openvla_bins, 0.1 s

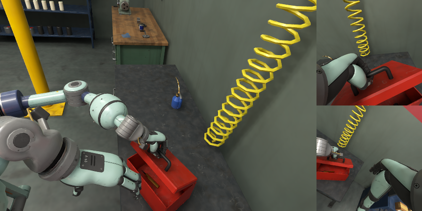R -110 174 405, -10 76 64, 98 -5 21, 96, tips 15 -12 123, 21 106 124, 4 106 125, -13 107 122. L 6 204 777, 10 86 50, -76 39 -52, 0, tips 15 -44 122, 21 -53 124, 4 -50 123, -13 -50 122. Camera 1808, 10 -76 -64

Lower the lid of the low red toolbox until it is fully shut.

128 128 128 128 128 128 255 128 128 128 128 128 128 128 128 128 128 128 128 122 139 131 128 128 127 0 128 129 129 128 127 128 128 128 128 128 128 128
